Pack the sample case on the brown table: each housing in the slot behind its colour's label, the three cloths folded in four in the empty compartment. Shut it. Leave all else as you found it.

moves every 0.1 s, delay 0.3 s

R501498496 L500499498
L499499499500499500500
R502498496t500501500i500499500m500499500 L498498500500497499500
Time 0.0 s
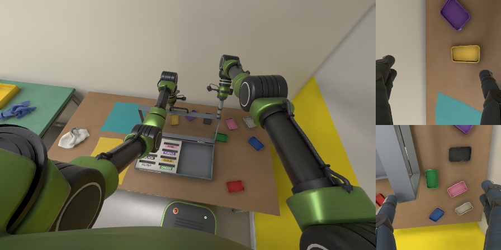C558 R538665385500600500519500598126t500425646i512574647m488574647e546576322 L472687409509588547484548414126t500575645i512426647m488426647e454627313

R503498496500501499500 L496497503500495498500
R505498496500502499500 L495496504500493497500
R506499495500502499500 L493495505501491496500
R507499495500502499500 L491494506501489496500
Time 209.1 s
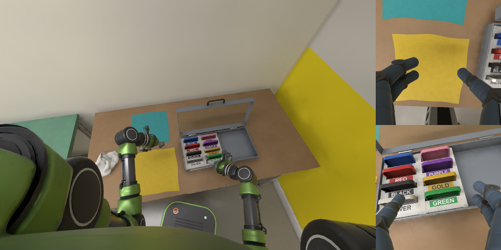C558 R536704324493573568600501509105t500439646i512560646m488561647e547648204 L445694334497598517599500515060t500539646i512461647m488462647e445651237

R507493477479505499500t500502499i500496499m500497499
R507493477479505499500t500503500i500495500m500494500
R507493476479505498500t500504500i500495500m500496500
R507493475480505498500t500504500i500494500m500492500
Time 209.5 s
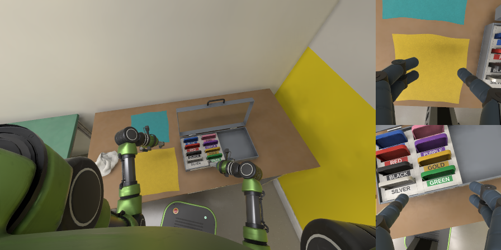C558 R538702316496588547600503504095t500443646i512555647m488557647e547648204 L445694334497598517599500515060t500539646i512461647m488462647e445651237

R508492473481506498500t500504500i500495500m500496500
R510491471481508498500t500508500i500495500m500493500
R511491469484509500500t500504500i500495500
R512492468487510501500t500507500i500495500m500492500
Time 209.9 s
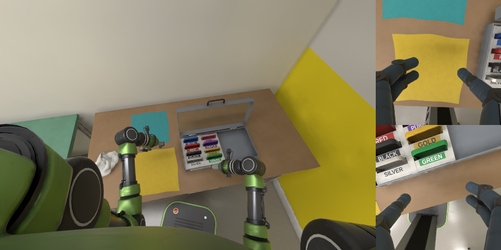C558 R541700307500597524600501497085t500448646i512549646m488550647e548649207 L445694334497598517599500515060t500539646i512461647m488462647e445651237

R510493471490509502500i500495500m500496500
R507494477493507502500i500495500m500495500
R504496486t500505500i500495500m500496500
Rt500501500i500499500m500499500
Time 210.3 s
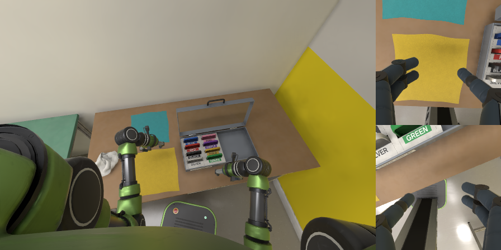C558 R545697295501600505599500486072t500454646i512543646m488543647e546648206 L445694334497598517599500515060t500539646i512461647m488462647e445651237

Rt500505499i500496500m500497499
R500500499t500501500i500499500m500499500
Rt500505500i500496500m500496500
Rt500501500i500501500m500499500
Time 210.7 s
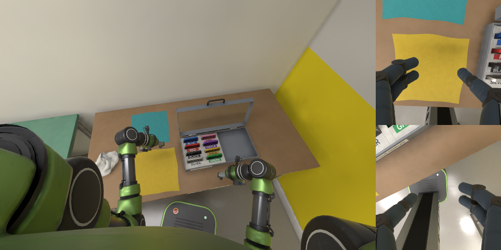C558 R546696291500600500598500481063t500459646i512539646m488540647e544648204 L445694334497598517599500515060t500539646i512461647m488462647e445651238

R500500499500501500500i500501500
Rt500499500i500501500 B500502504
B499510516
B498520532
L496500500500500499500 B497529547
L493501500 B495535558
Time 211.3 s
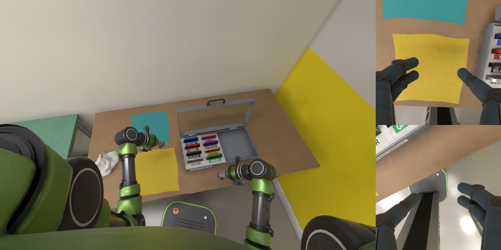C558 R546696291500600500598500481059t500461645i512538646m488538647e544647204 L445693334497598517599501515060t500539646i512461647m488462647e445651238

B494539564
B495540566
B495538563
B495533555
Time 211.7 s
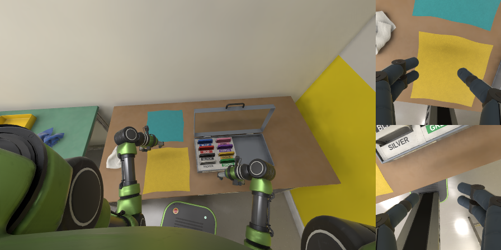C558 R546696291500600500598500481059t500461646i512538646m488538646e542647205 L444694333497599517599500515060t500539646i512461647m488462647e441651236

B496525542
B498516527
B500506512
hold
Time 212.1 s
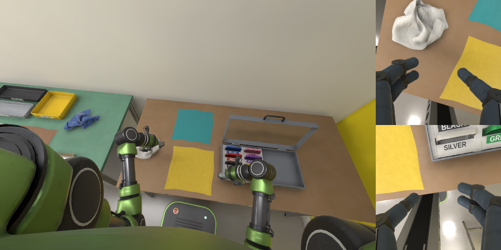C558 R547696290500600500598500481059t500461646i512538646m488538646e545647204 L446694333498599517599500515060t500539646i512461647m488462647e445651236

hold
hold
hold
hold
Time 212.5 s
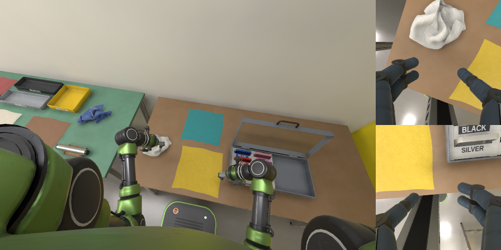C558 R548696291500600500598500481059t500461646i512538646m488538646e545648204 L446694334498598517599500515060t500539646i512461647m488462647e446651237

R490501499t500504500i500496500m500496500 L508501502500501500500t500496500i500504500m500504500
R485503498t500505500i500495500m500495500 L521502505499502500500t500495500i500505500m500505500
R480506498t500505500i500495500m500495500 L533503508498504500500t500495500i500505500m500505500
R477508498t500505500i500495500m500495500 L539505510498505500500t500495500i500505500m500505500
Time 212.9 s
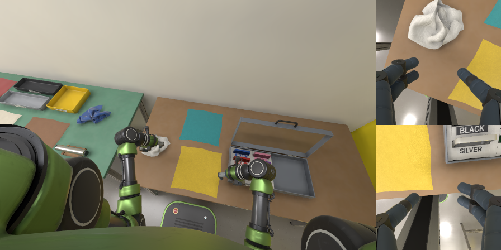C558 R546696291500600500598500481059t500461646i512538646m488538646e544647204 L445693334497598517599500515060t500539646i512461647m488462647e445651237

R474509498t500505500i500495500m500495500 L543507512498505500500t500495500i500505500m500505500
R471510498t500507498i500495499m500495499 L545508513498505500500t500496499i500503499m500503499
R468511498t500502500i500498500m500498500 L548510513497506499500t500489497i500509498m500509498
R467513498500501500500 L549511513497507499500t500496499i500503499m500503499
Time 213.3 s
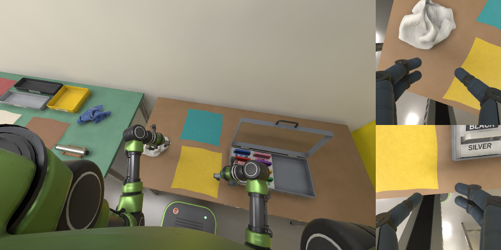C558 R540698291500600500598500480049t500466646i512533646m488533647e547647202 L455695336498599515599501511050t500534646i512467647m488467647e443651241

R467515498 L550513513497507499500t500492498i500506499m500506499
R468516498 L550515512497507499500t500505502i500498501m500497501
R469517498 L550518511496508499500m500497501
R470519498 L548519510496508499500
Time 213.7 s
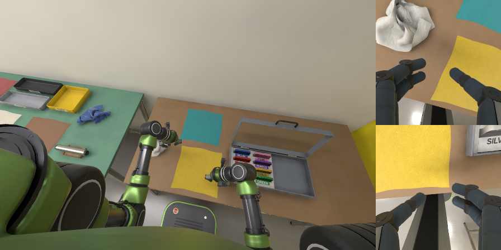C558 R529702290501600500598499480041t500471645i512529646m488529646e553647201 L471698341498599512600501504034t500525644i512473645m488474645e442652249

R472520499 L544521509496508500500
R475521500 L541522507497508500500t500501500
R479521500 L537523505497508499500i500499500
R482521500500501500500 L533523502497508499500
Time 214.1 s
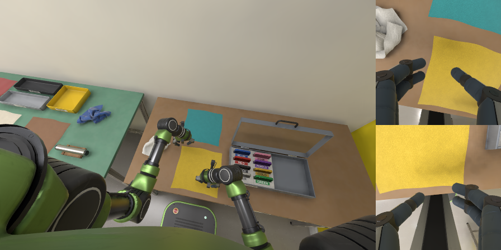C558 R518708290501600500598499480042t500470646i512529646m488529647e559647203 L489705346499600507600501495040t500529646i512472646m488472646e445651261

R485522500 L528523500497507499500
R487523501 L524523497497506499500
R489523502 L520524496498504500500
R490522501 L517525495
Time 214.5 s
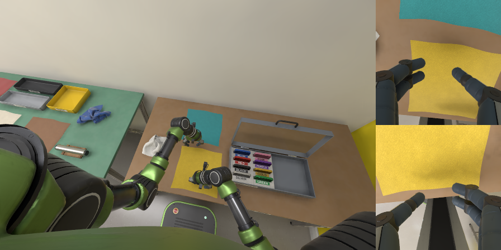C558 R510716290501600500598499479042t500470646i512529646m488529647e561648208 L503713348500600503599501485042t500530646i512471646m488471646e450650270

R492522501 L514525496
R493521500 L511525496
R495520500 L509524497
R497519500 L508523497
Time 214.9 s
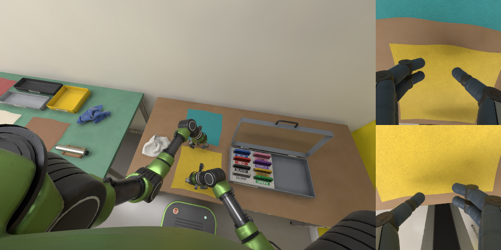C558 R506725291501600500598499479042t500470646i512529646m488529647e560650212 L511723347500600500598500479042t500530646i512471646m488471646e455647276

R498516500 L506521497
R498513499 L504517498
R499508499 L502510498
hold
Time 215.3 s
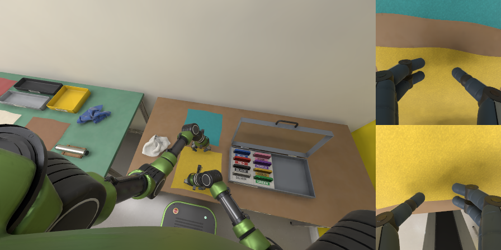C558 R504732291501600500598499479042t500470646i512529646m488529647e559650215 L514731346500600500598500479042t500530646i512471646m488471646e457646279

R500501499
hold
hold
R500500499 L500500500
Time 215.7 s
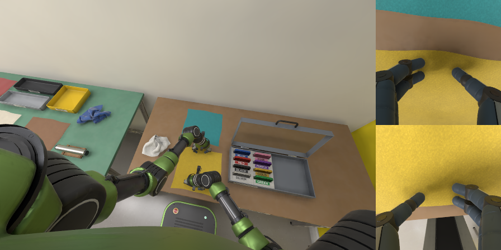C558 R504735291501600500598499479042t500470646i512529646m488529647e559650216 L516736346500600500598500479042t500530646i512471646m488471646e459646280

R501503499 L501502499
R502506499 L502504499
R502506499 L502505499
R501504499 L501504499
R500503499 L500503499
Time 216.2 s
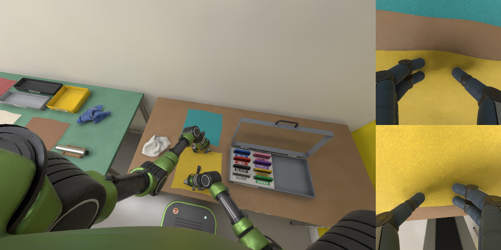C558 R504736291501600500598499479042t500470646i512529646m488529647e559650216 L516736346500600500598500479042t500530646i512471646m488471646e459646281

L499503498
R500503499500500500500 L499503499
Lt500499500i500502500m500502500
Rt500506499i500496499m500496499 Lt500494499i500504500m500504500
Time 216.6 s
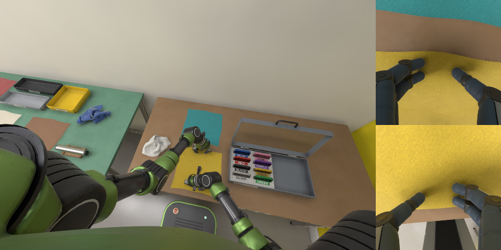C558 R504737291500600500598500479042t500470645i512529646m488529646e558650216 L516737346500600500598500479042t500530645i512471646m488471646e460645282

R501502498t500512497i500491498m500491498 Lt500489497i500508498m500508498
Rt500516495i500488497m500488497 L499502498t500485496i500511498m500511498
Rt500515495i500488497m500488497 Lt500488496i500510498m500510498
R499501499t500508498i500492499m500492499 L499501498t500493498
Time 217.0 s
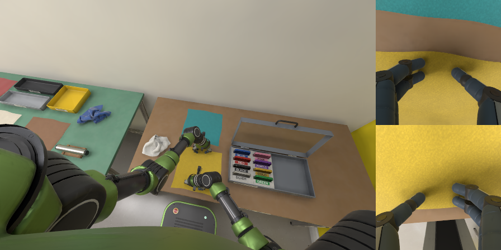C558 R504737292500600500598500479040t500471645i512529646m488529646e558650217 L517737346500600500598500479039t500528645i512472646m488472646e460645283

R499501499t500501501i500497501m500497501 L499501498t500499501i500503500m500503500
R499501499t500497503i500500502m500500502 Lt500502502i500500501m500500501
R500502499t500496503i500502502 L499502499t500504503i500498502m500498502
R500503499m500502502
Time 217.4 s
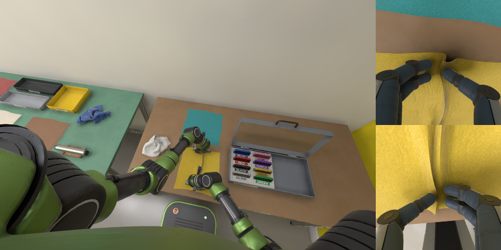C558 R505738291500600500598500479011t500488640i512516643m488516643e558650216 L516738346500600500598500479014t500514641i512483644m488483644e460645282

Rt500497502 Lt500503502
R500503499i500503502
Rm500503502
R500502499t500495502i500504502m500504502 Lt500504502i500497502m500497502
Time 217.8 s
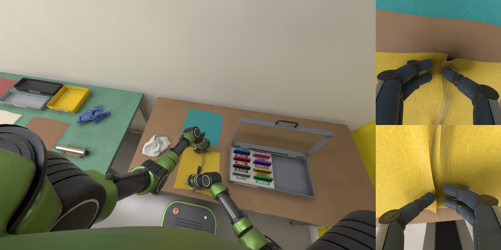C558 R504738291500600500598500479012t500486643i512515644m488515644e558650217 L516738346500600500598500479015t500516643i512483645m488484645e460645283

Rt500492502i500506502m500506502 L499502499t500507502i500495502m500495502
Rt500491502i500507502m500507502 Lt500508502i500494502m500494502
Rt500491501i500507501m500507501 Lt500508501i500494501m500494501
Rt500492501i500507501m500507501 L499503498t500507501i500494501m500494501
R501503498t500493501i500507501m500507501 Lt500506501i500494501m500494501
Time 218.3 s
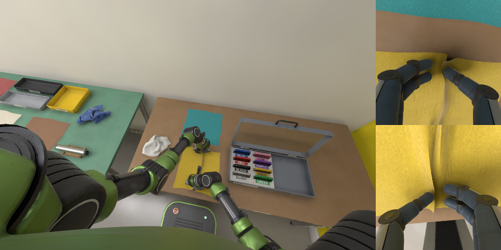C558 R504738292500600500598500479019t500482644i512518646m488518646e558650217 L517738346500600500598500479020t500519644i512482646m488482646e460645283

R501502498i500506501m500506501 L499502498t500505501m500494501
Rt500500501i500501501m500502501 Lt500503501i500497501m500497501
Rt500506499i500495499m500496499 Lt500495499i500504499m500504499
Rt500515495i500488497m500488497 Lt500486496i500511497m500511497
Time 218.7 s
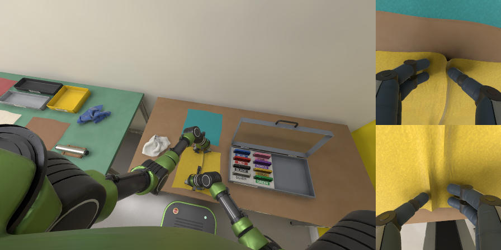C558 R504737292500600500598500479029t500476645i512522646m488522646e558650217 L517737346500600500598500479029t500524645i512478646m488478646e460645283

Rt500523491i500481494m500482494 Lt500479492i500516495m500517495
Rm500484495 Lt500479491i500516494m500517494
R499501499t500509497m500490498 Lt500488495i500511497m500511497
R499501499t500484508i500512505m500511505 L500501499t500498501i500504501m500504500
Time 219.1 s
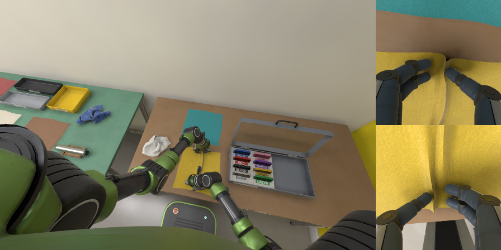C558 R505738291500600500598500479014t500485642i512516644m488516644e558650216 L516738346500600500598500479016t500516643i512483644m488483645e460645282

R500499499t500480509i500515506m500515506 L500499499t500503503i500500502m500500502
R500499499i500513505 Lt500501502i500501501m500501501
Rt500487504i500509503m500512503 Lt500499501i500502500m500502500
Rt500490503i500506502 Lm500503500
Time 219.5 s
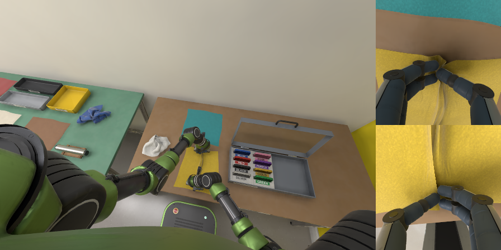C558 R504738291500600500598500479002t500491641i512510643m488509643e558650216 L516738346500600500598500479000t500506639i512492643m488492643e460645282

Rt500492502i500505501m500507502 Lt500498500i500503500
Lt500498500
L499500499i500502500
Rt500497501i500501500m500503501 Lt500499501
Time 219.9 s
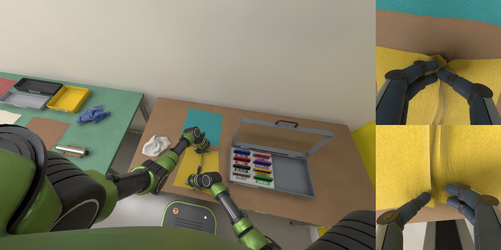C558 R504737291500600500598500479026t500478646i512521647m488521647e558650216 L516738346500600500598500479000t500507641i512493644m488493644e460645282

Rm500502501 Lt500501501i500500501m500500501
Rt500498501i500499500 Lt500502502i500499501m500499501
Rt500499501m500501501 Lt500496499i500504499m500504499
Lt500486493i500511495m500512495
Rt500500501i500498500m500500501 Lt500478487i500518491m500518491
Lm500518491
Rt500501500m500499500 Lt500479487
hold
Rm500498500
Rt500501500
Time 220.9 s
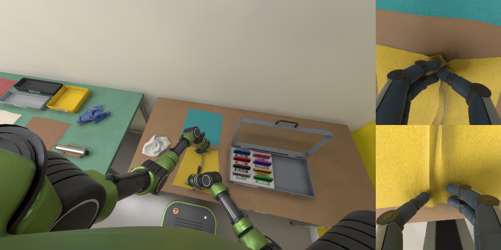C558 R504737291500600500598500479026t500478647i512520647m488521647e558650216 L516738346500600500598500479000t500506642i512494644m488495644e460645282

Rm500498500
Rt500502500
Rt500502499
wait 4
Rm500501500
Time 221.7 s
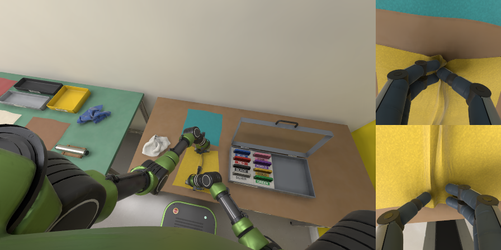C558 R504737291500600500598500479021t500480645i512519647m488518647e558650216 L516738346500600500598500479000t500506642i512494644m488495644e460645282

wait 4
Rt500499501
Ri500501500
hold
hold
Rm500501501
hold
Rt500498501
hold
hold
hold
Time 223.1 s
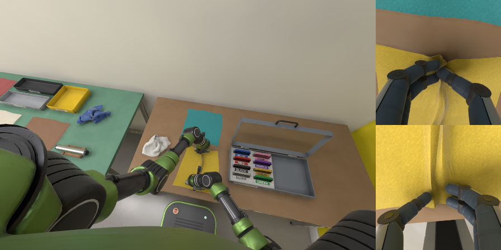C558 R504737291500600500598500479021t500480645i512519646m488519646e558650216 L516738346500600500598500479000t500506642i512494644m488495644e460645282

hold
Rt500497501
hold
hold
hold
Rm500502501
hold
hold
hold
Rt500496501
hold
hold
hold
hold
hold
hold
hold
Rm500503501
hold
hold
hold
hold
hold
hold
hold
hold
hold
Rt500498501
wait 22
Rm500503501
hold
hold
hold
Rt500497501
hold
hold
hold
hold
hold
hold
hold
hold
hold
hold
hold
hold
Rm500504502
hold
hold
hold
hold
hold
hold
hold
hold
Rm500504501
hold
hold
hold
hold
hold
Rt500498501
hold
hold
hold
hold
hold
Rm500503501
hold
hold
hold
hold
hold
hold
hold
Rm500502501
hold
hold
hold
hold
hold
hold
hold
hold
hold
hold
hold
hold
hold
hold
hold
hold
hold
hold
hold
Rm500501501
hold
hold
hold
hold
Rt500498500
hold
hold
hold
hold
hold
Rm500502501
hold
Rt500499501
hold
hold
R500503498
hold
hold
hold
Rm500502500
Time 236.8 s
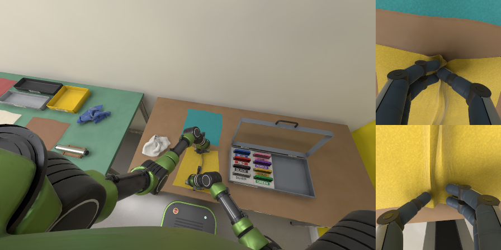C558 R504737291500600500598500479022t500480645i512520646m488520646e558650216 L516738346500600500598500479000t500506642i512494644m488495644e460645282

hold
hold
R500500499
hold
hold
Rm500499500
hold
Rt500499500
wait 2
Rt500496500i500502500m500502500
R500501499
Rt500496500i500502500m500502500
R500502499
Rm500502500
hold
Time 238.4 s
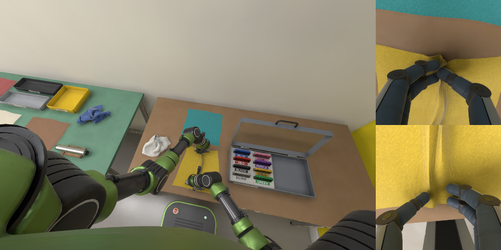C558 R504737291500600500598500479026t500477645i512521647m488520646e558650216 L516738346500600500598500479000t500506642i512494644m488495644e460645282

Rt500503500i500496500m500496500
Rt500504500
Ri500496500
R500501498t500504500i500496500m500496500
Rt500504500i500496500m500496500
Ri500496500
Rt500504500i500496500m500496500
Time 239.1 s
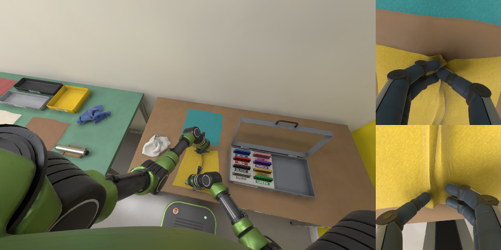C558 R504737291500600500598500479020t500480645i512518646m488517646e558650216 L516738346500600500598500479000t500506642i512494644m488495644e460645282

Rt500503501i500496501m500496501
Rt500503501i500496501
Rt500504500i500495500m500496500
Rt500505500i500494500m500495500
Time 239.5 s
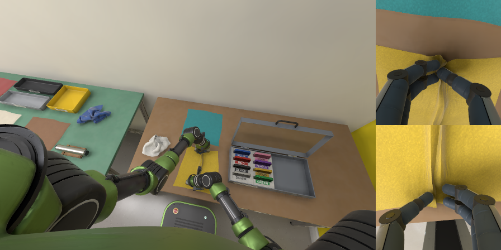C558 R504737291500600500598500479013t500484645i512514646m488514646e558650216 L516738346500600500598500479000t500506642i512494644m488495644e460645282

Rt500505500i500494500m500495500
Rt500504500i500495500m500495500
Rt500505500i500494500m500495500
R500502499t500505500i500494500m500494500
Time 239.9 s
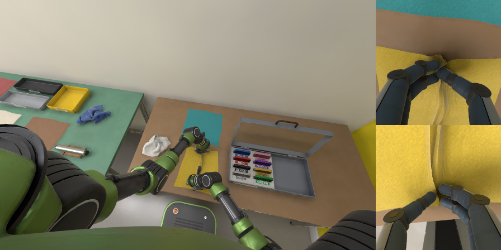C558 R504737291500600500598500479002t500489645i512508647m488509647e558650216 L516738346500600500598500479000t500506642i512494644m488495644e460645282

Rt500501499i500495499
Rt500509496i500492497m500492497
Rt500520489i500484491m500485492
Rt500529482i500477486m500479487
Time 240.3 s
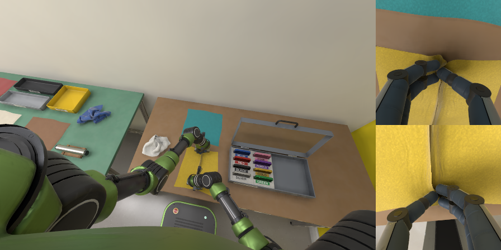C558 R504737291500600500598500479000t500491646i512504648m488506648e558650216 L516738346500600500598500479000t500506642i512494644m488495644e460645282

Rt500530481i500477486m500478486
Rt500524485m500481489
hold
Ri500481489
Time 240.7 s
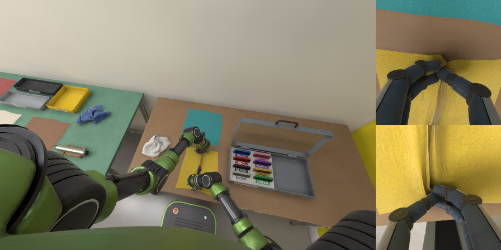C558 R505737291500600500598500479000t500497643i512500646m488500645e558650216 L516738346500600500598500479000t500506642i512494644m488495644e460645282

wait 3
R500498499 L500498499
R500496499 L500496499
R500493499 L500493499
R499491499 L499491499
R499489500 L500489500
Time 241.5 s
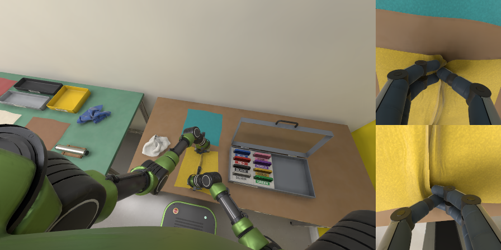C558 R505737291500600500598500479000t500500642i512498645m488499645e558650216 L516738346500600500598500479000t500506642i512494644m488495644e460645281

R499489500 L500489500
R500489500 L500489500
R500491499t500510495i500493496m500492496 L499491499
R500494499t500506497i500496497m500495497 L499494499
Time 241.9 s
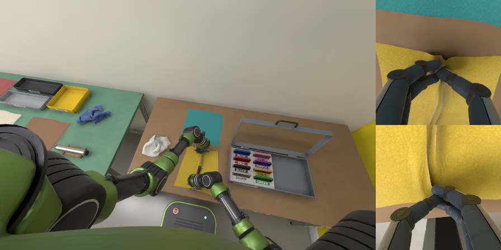C558 R504735291500600500598500479000t500500642i512498645m488499645e559650215 L516735345500600500598500479000t500506642i512494644m488495644e459646280

Rt500503499i500499499m500498499
Rt500500499i500500499m500500499
Rt500497501i500502501m500502501 L500499499
Rt500496501i500503501m500502501
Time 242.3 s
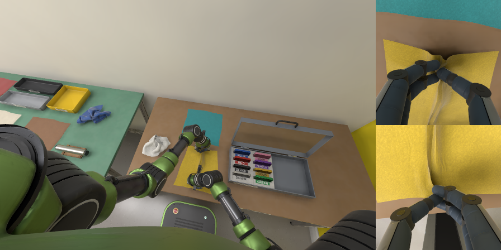C558 R505732291500600500598500479000t500499643i512500645m488500645e559650214 L516732346500600500598500479000t500506642i512494644m488495644e458646279

hold
R499500500t500491502i500509501m500508501
R498500502t500479503i500520502m500519502
R498500503500500499500t500473502i500521501m500525501
R498500503t500479500i500521500m500521500
R498500503500500499500t500489500i500513500
